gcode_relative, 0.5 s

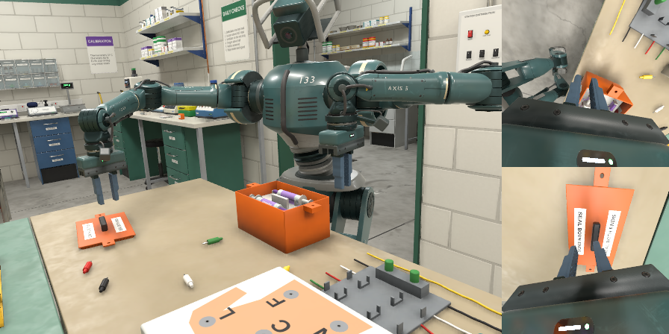R 553 -322 91, -1 0 -100, 98 -20 -1, 30. L 333 250 137, 0 0 -100, 99 -17 0, 17. Base. Camera 1104 567 383, -78 -58 -24, -58 81 -7

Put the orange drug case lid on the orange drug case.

T1 G91 G1 X18.6 Y-10.2 Z-18.6 A0.0 B-0.2 C-15.0 S29.7
